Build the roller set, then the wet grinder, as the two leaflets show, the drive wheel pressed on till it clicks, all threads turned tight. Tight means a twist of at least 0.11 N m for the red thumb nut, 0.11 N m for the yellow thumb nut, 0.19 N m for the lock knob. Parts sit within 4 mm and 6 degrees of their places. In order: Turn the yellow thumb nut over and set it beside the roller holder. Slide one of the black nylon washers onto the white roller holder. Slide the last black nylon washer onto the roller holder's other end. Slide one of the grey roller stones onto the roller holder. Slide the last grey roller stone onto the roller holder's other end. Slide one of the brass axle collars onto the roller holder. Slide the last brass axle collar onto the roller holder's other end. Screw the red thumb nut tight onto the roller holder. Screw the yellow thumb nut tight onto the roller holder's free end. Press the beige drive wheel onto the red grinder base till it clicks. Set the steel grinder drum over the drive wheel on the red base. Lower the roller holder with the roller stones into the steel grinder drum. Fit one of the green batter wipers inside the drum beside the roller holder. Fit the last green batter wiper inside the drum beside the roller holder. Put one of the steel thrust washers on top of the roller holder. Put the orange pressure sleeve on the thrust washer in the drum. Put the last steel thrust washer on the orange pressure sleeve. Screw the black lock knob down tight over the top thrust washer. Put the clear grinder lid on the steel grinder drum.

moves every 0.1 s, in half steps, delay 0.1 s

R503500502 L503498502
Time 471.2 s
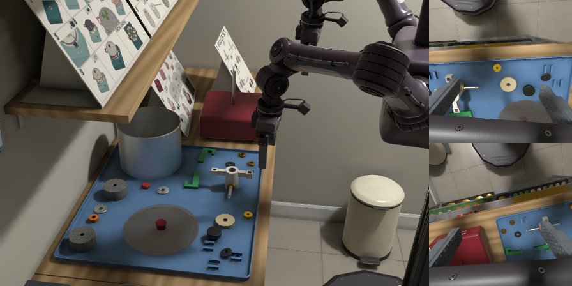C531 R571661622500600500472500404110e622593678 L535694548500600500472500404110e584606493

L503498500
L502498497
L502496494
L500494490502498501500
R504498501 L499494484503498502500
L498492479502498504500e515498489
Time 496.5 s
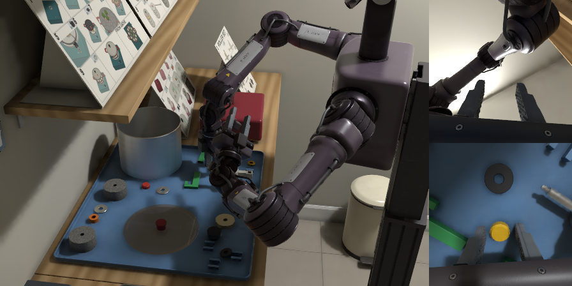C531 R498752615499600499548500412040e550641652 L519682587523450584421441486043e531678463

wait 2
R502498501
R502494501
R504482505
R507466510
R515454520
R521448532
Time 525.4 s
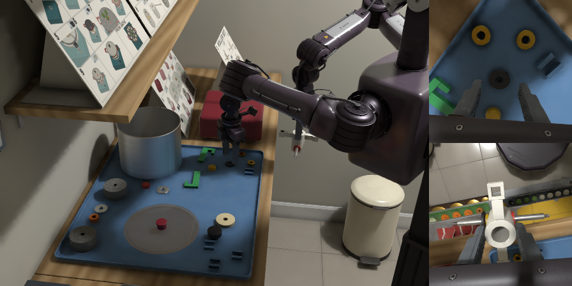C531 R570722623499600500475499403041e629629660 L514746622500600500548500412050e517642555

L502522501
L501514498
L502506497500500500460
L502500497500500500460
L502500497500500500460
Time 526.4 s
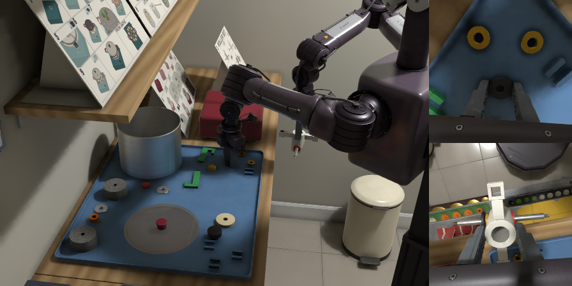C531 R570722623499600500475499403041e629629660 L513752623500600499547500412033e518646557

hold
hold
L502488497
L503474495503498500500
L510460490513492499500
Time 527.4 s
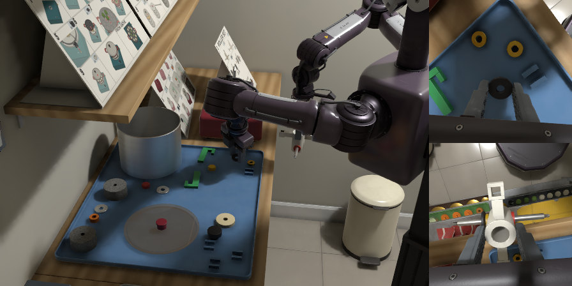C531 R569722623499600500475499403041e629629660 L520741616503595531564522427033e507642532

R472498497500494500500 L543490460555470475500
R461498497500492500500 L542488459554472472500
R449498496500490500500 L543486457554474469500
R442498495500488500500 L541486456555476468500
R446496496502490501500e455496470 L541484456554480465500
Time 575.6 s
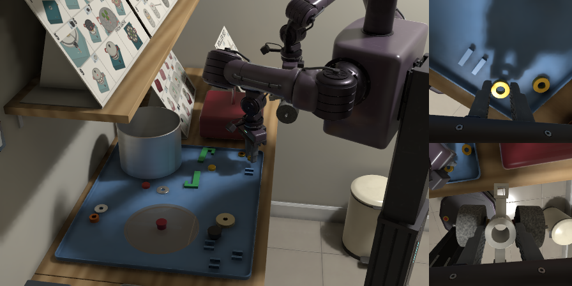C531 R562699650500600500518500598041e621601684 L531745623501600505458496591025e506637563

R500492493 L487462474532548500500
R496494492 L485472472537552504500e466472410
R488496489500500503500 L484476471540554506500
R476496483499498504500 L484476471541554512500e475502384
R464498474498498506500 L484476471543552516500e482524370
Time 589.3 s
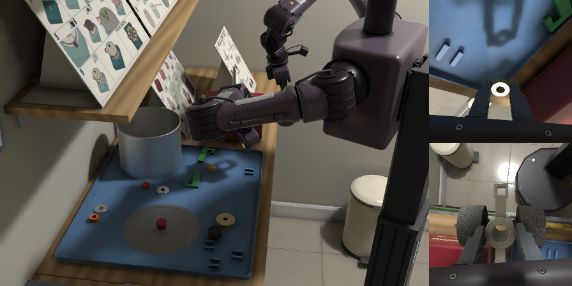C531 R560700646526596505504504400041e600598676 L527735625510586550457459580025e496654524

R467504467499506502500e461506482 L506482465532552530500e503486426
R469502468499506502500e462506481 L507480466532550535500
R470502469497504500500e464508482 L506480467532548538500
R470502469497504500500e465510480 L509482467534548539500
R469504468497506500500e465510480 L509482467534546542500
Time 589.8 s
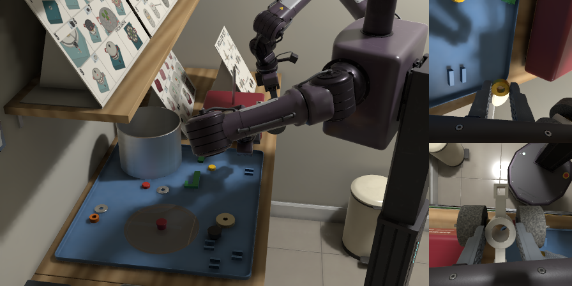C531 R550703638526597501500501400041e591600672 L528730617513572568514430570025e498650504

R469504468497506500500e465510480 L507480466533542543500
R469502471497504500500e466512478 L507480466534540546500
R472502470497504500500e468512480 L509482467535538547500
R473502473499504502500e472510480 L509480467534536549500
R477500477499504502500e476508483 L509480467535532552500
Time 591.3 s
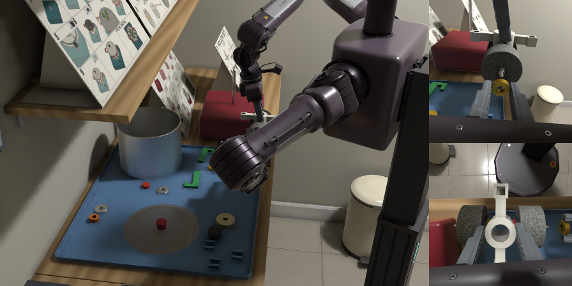C531 R538707626525597496492498400041e578606664 L533716599517521596598499483025e513651476

L504498508
hold
hold
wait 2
L504498501
R505492503 L506498502
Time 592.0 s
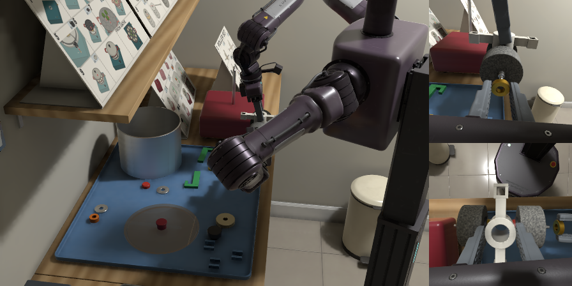C531 R538707626525597496492498400041e578605664 L533716602517521596598500483025e511652477

R507492505 L508498503
hold
hold
hold
L503498502499500502500
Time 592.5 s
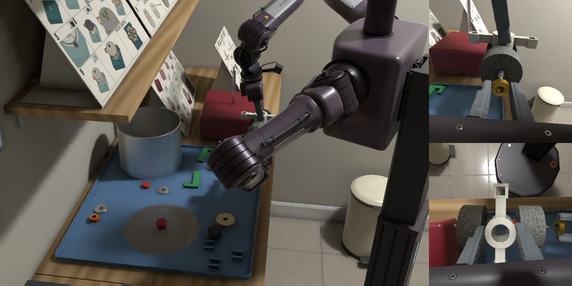C531 R538706627525597496492498400041e579605665 L534716602517521596598500483025e511653478

R503494500 L504498505
L506498509497500500500
L505498511
L505498511497500500500
L506498509
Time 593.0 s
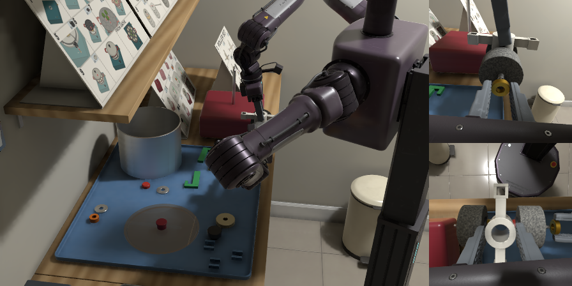C531 R538707626525597496492498400041e579606665 L534716604517523596599500483025e510653479

L506498512
L507498515
L507500515
L507500515
L507498515
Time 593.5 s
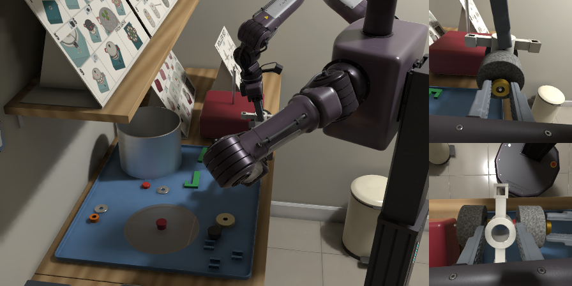C531 R538707626525597496492498400041e579605665 L535716608517523596598500483025e509654482

L505498513
L506498509
hold
L505498503
hold
hold
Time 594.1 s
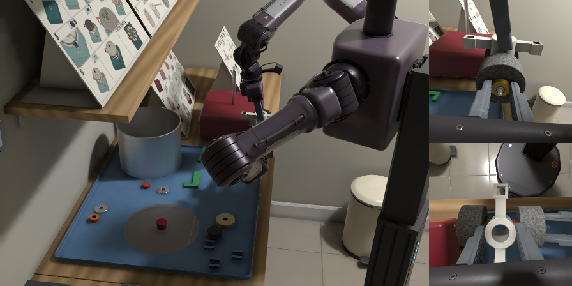C531 R538707627525597497492499400041e579605665 L535716610517523596599500483025e508656484

L504498501
L503498500
hold
L504498498500500500512
hold
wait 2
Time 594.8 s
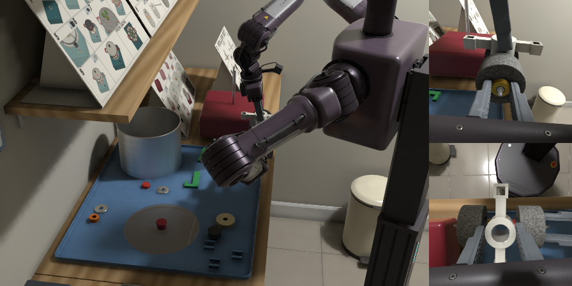C531 R538707626525597497492498400041e579605665 L535716610517523596599500483025e508656484

hold
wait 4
L500500493
L496500482497498498500
L486500471494496488500
L476504465489492477500
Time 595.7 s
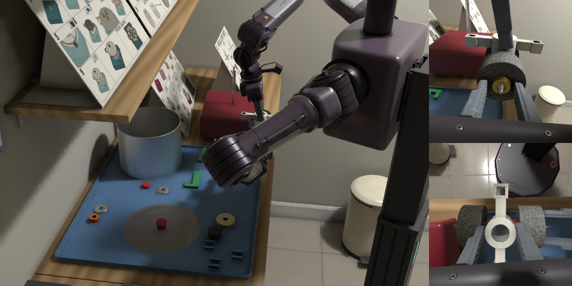C531 R538707627525597496492498400041e579606665 L534716608516524596599499483037e509655482

L462510471480488466500
L456512483475484455500e501474488
L450514491472478450500
L447516495468474448505
L449514496469472446500
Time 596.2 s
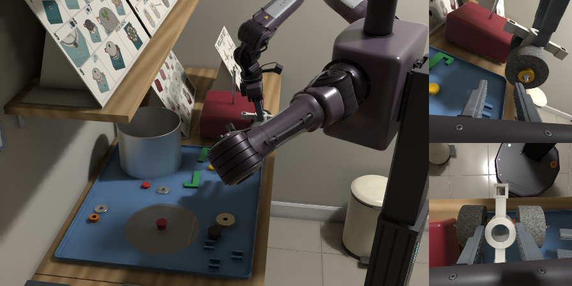C531 R538707626525597497492498400041e579605665 L525719602515534593594467497037e511649476

L447514495471470448500
L449514493472468450500
L449514493472466453500
L447514495472464453500
L449514496472462453500
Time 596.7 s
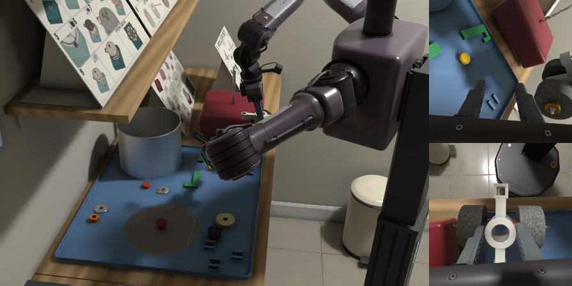C531 R538707626525597496492498400041e579605665 L509724600511552585563430534042e510646477

L450514494472460456500
L449514493474458457500e480492528
L449514493474456457500
L447512492475454460500
L449514493475452463500
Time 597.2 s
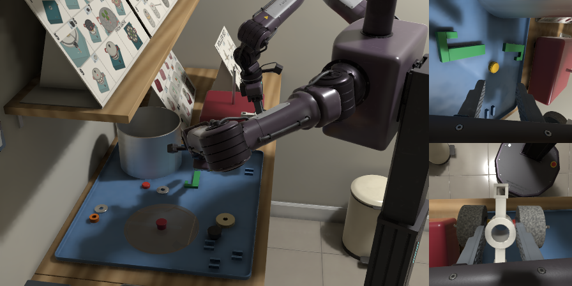C531 R538707626525597496492498400041e579606665 L492728598508569572504428569042e506645483

L449512493475450463500
L449512493476448465500
L449512493476448468500
L449512493478446469500
L450512491478444472500
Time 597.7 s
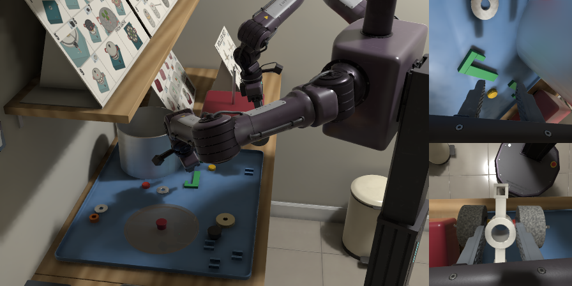C531 R538707626525597496492498400041e579605665 L479732595504581559453450572042e502645491

L450512491477444474500
L448512490479444475500e482500556
L447512492479442478500
L450512491480440481500
L450512491481438482500
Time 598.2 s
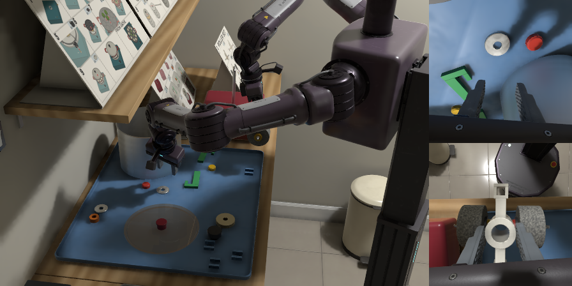C531 R538707626525597496492498400041e579605665 L463736593500591542411481542042e497646503

L450510491482440484500
L456508493484446488500
L463506493486454492500
L475504494491466496500
L488500496494480498500
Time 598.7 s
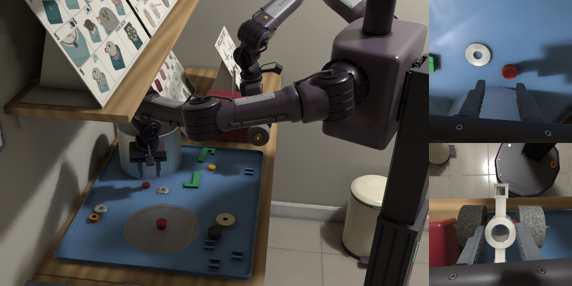C531 R538707626525597496492498400041e579605665 L448740590496597523401499486042e495649518

L497498498497492500500
hold
hold
hold
L503504500
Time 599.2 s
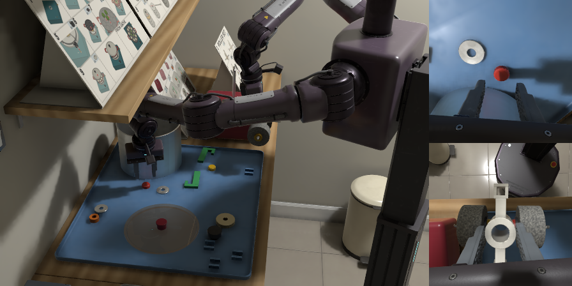C531 R538707626525597496492498400041e579605665 L446741590495598520403500477042e495649521

L503512500
L503526502
L502536504
L503534502
L503524502
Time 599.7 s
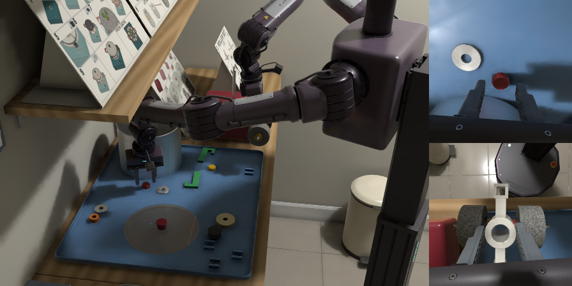C531 R538707626525597496492498400041e579605665 L445748590495598520403500477042e496652524

L504514501
L503506500500500500460
L504500501500500500460
L506498499500500500460
hold
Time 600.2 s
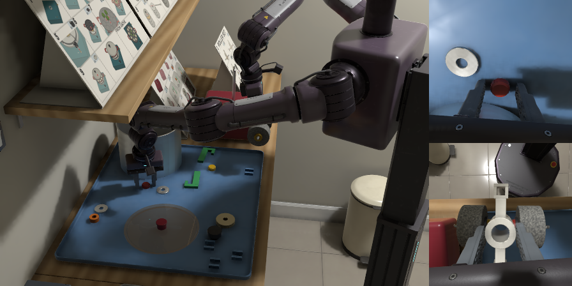C531 R538707626525597496492498400041e579605665 L445751591495598520403500477042e496654526

L504496498500500500464
hold
hold
L504498501
hold
hold
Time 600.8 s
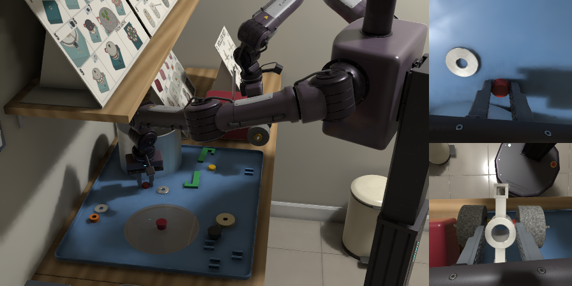C531 R538707626525597496492498400041e579605665 L445751591495598520403500477025e496654526

hold
hold
hold
L504496498
L505496496
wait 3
R500492500 L506486499500498500500
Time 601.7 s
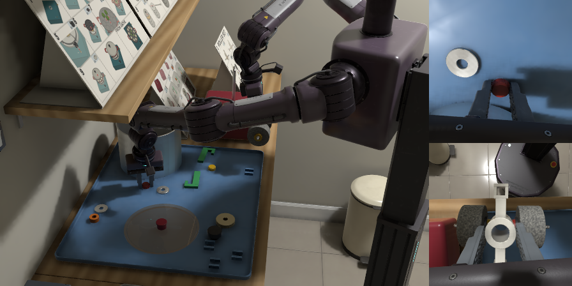C531 R538707626525597496492498400041e579605665 L445751590495598520403500477025e496654526

R494492498 L509474501502496501500
R486492495 L519458501508492499500e496480468
R479492492503500500500 L531448498518484496500
R473492490504500498500 L548450498530476492500
R467492488504500498500e467498460 L563460498541468487500
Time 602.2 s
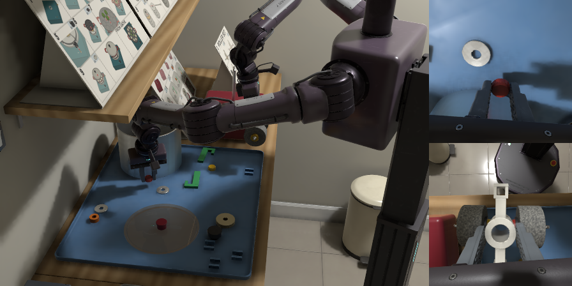C531 R535707626525597497492499400041e576606662 L449743591495596527405503470025e496651516

R464492489504500501500e469500458 L572470499544464482500
R465492490504500501500e470504459 L575474502548464478500
R466492493504500501500e470506456 L578474504550464474500
R466492493504500501500e469506454 L579472502550466472500
R470492494503500500500e472508456 L579474500549470469500
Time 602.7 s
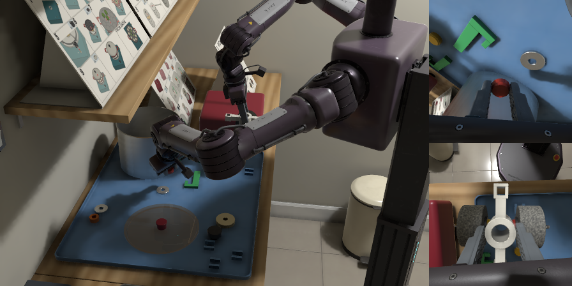C531 R524706623526597501492503400041e569606652 L467734591495578562422536448025e506654486

R476494495503500500500e477506459 L577474498549474466500
R485494497e483504468 L577472498548476463500
R494492498e488504479 L576470497548478463500
R500492500e492504487 L577472496549482462500
R503492500501502498500e494504488 L580472495549486459500
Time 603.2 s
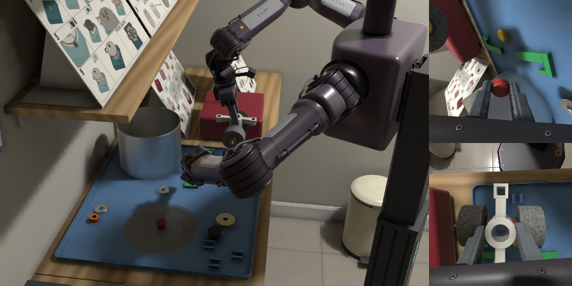C531 R518706621526596503492505400041e565608645 L485728591495548588451575456025e518653470

R504492501e495502489 L577472496547492458500
R504492501500500500500e496500492 L576474497546494459500
Re497498493 L569478507540498465500
L558482519531500470500
L542488527520502482500
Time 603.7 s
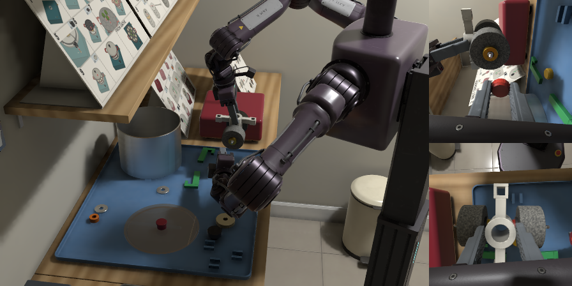C531 R517706621527596503492506400041e564608644 L506720590496507600488599493025e522660469

L525492530511502491500
L514496525
L508498516
hold
hold
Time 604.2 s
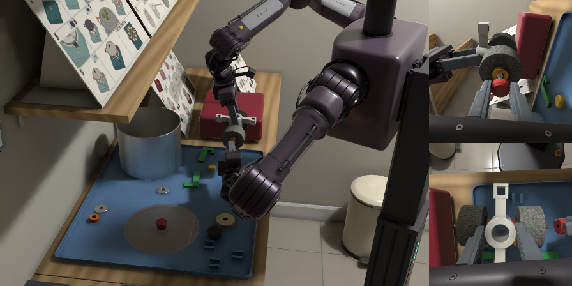C531 R517706621527596503492506400041e564608644 L513718597497494600501600506025e523668473

L504498501
hold
hold
hold
hold
L502498501
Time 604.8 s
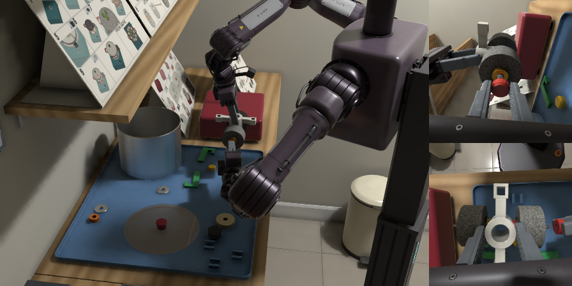C531 R518706621527596503492506400041e564608644 L513718598497494600501600506025e523668473

hold
hold
hold
L506498502500500500505
L505498503
L505496506
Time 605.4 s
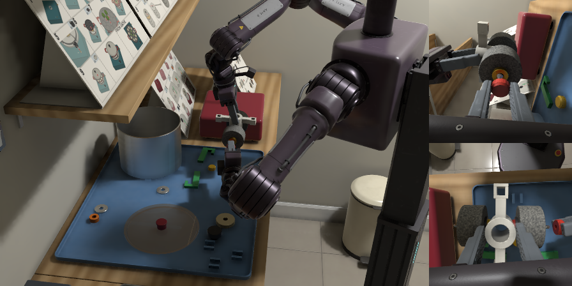C531 R518706621527596503492506400041e564608644 L513718598497494600501600506025e522668473

L506496509500502500500
L506496509
L504496508
L506498509
L506498509
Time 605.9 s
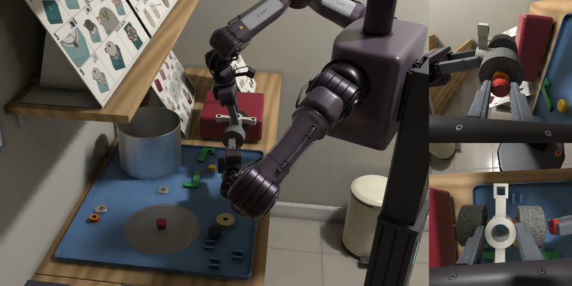C531 R518706621527596503492506400041e564608644 L513717600498494600501600506025e522669474

L504498508
L504498508
L505498506
L505496503501500508500
L505496503509498546500
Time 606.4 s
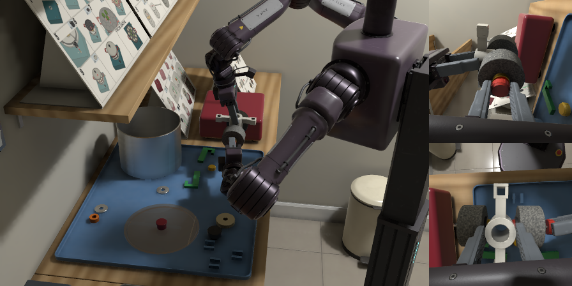C531 R518706621527596504492506401041e564608644 L514717602498494600501600506025e522670475

L503498502516496588500
L503498502519496604500e489520529
L505498503521494608500
L505496503521494608500
L506496502520494610500e479506529
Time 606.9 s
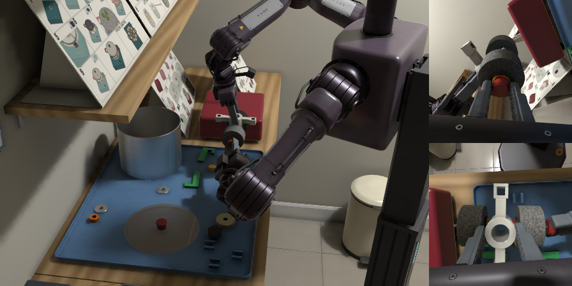C531 R518706621527596504492506401041e564608644 L514717602504480598433572517025e521674480

L504496501520494610500
L506498502521494608500
L505498503521494608500
L506498502521494608500e469476527
L504498501521494608500
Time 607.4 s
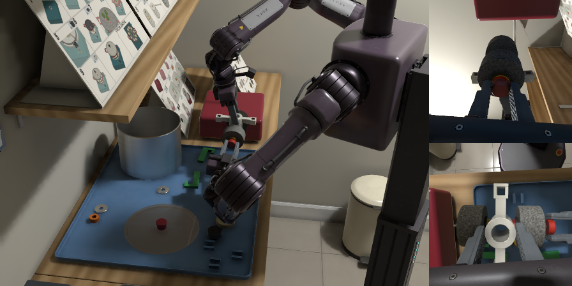C531 R518706621527596504491506401041e564608644 L514717602523476594404476517025e515673486

L504498501521494608500
L506498502521494608500
L506498502522494611500e471452514
L504498501521494608500
L503498502521494608500
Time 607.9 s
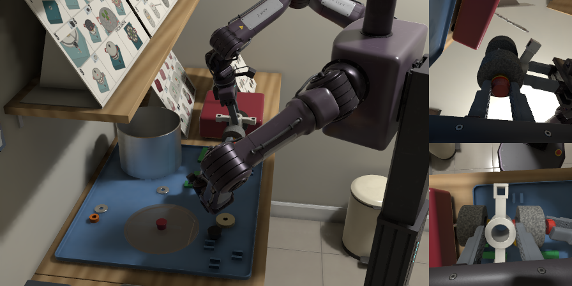C531 R518706621527596503492506401041e565608644 L514717602535488593462408503025e507662489

L503498502521494608500e493464493
L503498502521494608500e502472480
L504498501520494610500e509480474
L504498501519494607500
L503498502519494607500e510496483
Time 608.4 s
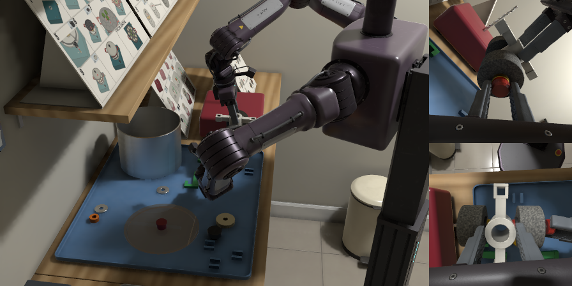C531 R517706621527596503492506400041e565608645 L514717602530509595568428485025e506652485

L502498501521494608500
L502498501521494608500e509508491
L503498502520496600500
L504498501512498563500
hold
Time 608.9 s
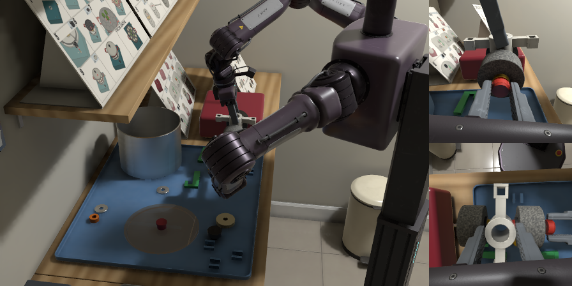C531 R518706621527596504492506400041e564608644 L514717602512514598596522485025e509652481

hold
hold
hold
L504498501502500501510
hold
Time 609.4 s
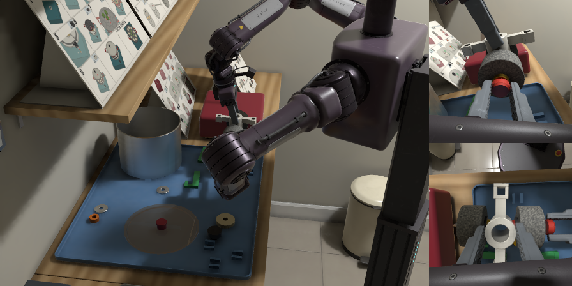C531 R518706621527596503492506400041e564608644 L514717602511513599594531486025e509652481

hold
L503496502
hold
hold
L503500500499500494500
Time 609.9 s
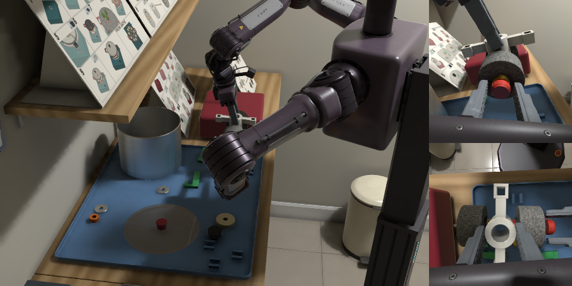C531 R518706621527596503492506400041e564608644 L514717603511512599594531486035e509652481

L503500500498498486500
L506498499496496470500
L506498499496494450500
L504498501494494432500
L503498500493492417500
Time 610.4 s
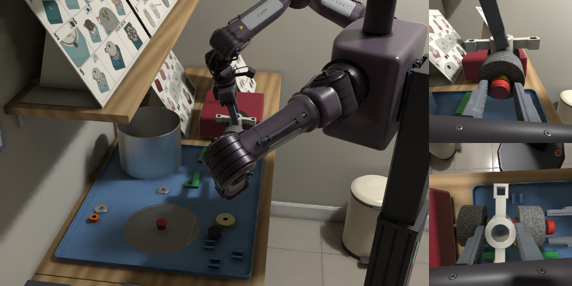C531 R518706621527596503492506400041e564608644 L514717602511512599599508488035e509653481

L503498500492492408500
L503498500490492407500
L504498501490494407500
L504498501490494407500
L504498501490494407500e501512506
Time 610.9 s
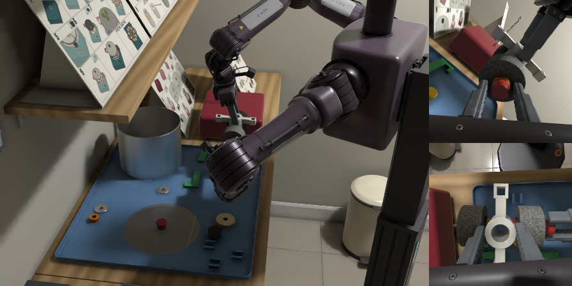C531 R518706621527596503492506400041e564608644 L514717603513508599571430497035e511656480

L503498500490494407500
L503498500488496406500
L503498500488498406500
L504498501488498406500
L504498501488498406500
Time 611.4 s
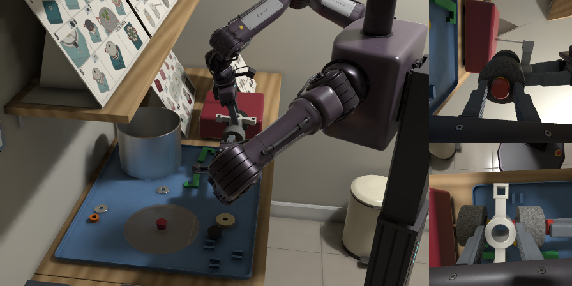C531 R518706621527596503492506400041e564608644 L514717603514505599498400505035e512659479

L504498501488498406500e499508504
L503498500488498406500
L503496500487500407500
L506498499487502407500
L504498501487502407500
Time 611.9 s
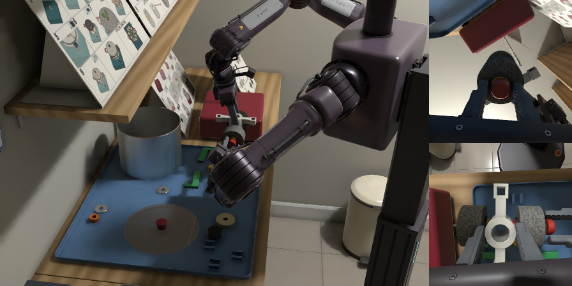C531 R518706621527596503492506400041e564608644 L514717603516500599415449514035e514661479

L504498501488502406500
L503498500486504406500
L503498500486506406500e502510504
L503496500488504413500
L504498501489504426500
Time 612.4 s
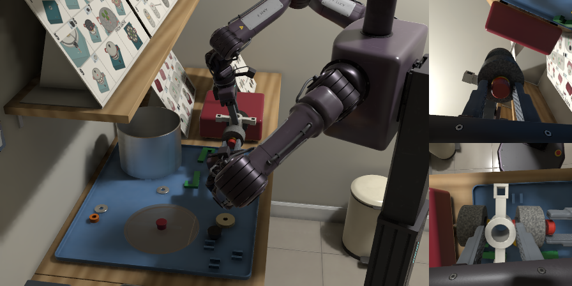C531 R518706621527596503492506400041e564608644 L514717603518496598408536518035e515664478

L504498501492504443500
L504498501493502461500
L503498500495502479496
hold
hold
